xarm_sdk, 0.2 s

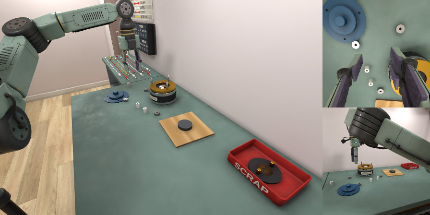R 737 170 161, 1 0 -100, 96 -28 0, 46. Base. Camera 319 -465 403, 58 61 -54, 71 -70 -4
arm.set_servo_cartesian([736.7, 169.8, 160.9, 179.7, -0.3, 73.6])
arm.set_gripper_position(328)
base.move(0.0, 0.0, 0.0)

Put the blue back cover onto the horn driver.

arm.set_servo_cartesian([700.8, 209.9, 151.9, 180.1, -0.2, 73.6])
